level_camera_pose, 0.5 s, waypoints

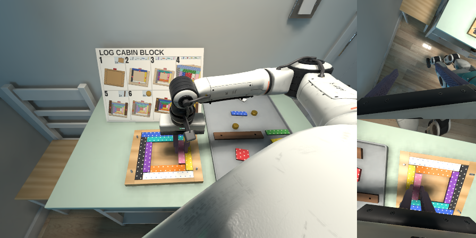R 10 490 295, 0 100 0, -100 0 -4, 22. L -439 218 -149, 0 100 0, 82 0 57, 128. Base. Head -34 48. Camera 525, 0 74 67, 100 0 0
R503623324500600500400500496022 L390555213500600500582500557128 B500500500 E500500

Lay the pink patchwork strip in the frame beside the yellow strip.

R503623324500600500400500496000
